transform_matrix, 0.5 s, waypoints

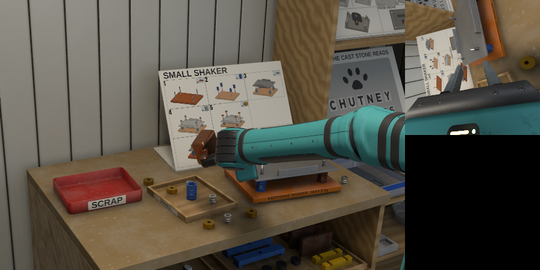R 612 -220 126, 42 -75 -50, -52 25 -81, 46. Camera -315 905 762, 65 -67 -36, -71 -71 3
matrix: -0.739 -0.523 0.424 0.612 -0.609 0.252 -0.752 -0.220 0.287 -0.814 -0.505 0.126; gripper: 0.046

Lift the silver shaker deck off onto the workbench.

matrix: -0.753 -0.158 0.639 0.567 -0.652 0.043 -0.757 -0.280 0.092 -0.986 -0.136 0.097
